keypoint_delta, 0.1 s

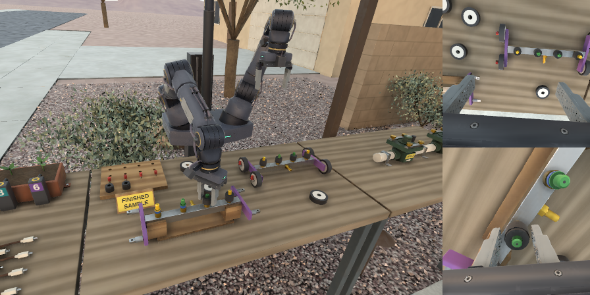R -12 538 645, 0 100 0, -85 0 53, 40. L 208 234 964, 0 100 0, 94 0 35, 110. Base. Camera 641, 3 47 88, 100 -6 0

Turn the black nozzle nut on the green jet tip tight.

R500500500465499521533499480 L500500500500500500500500500 B500500500
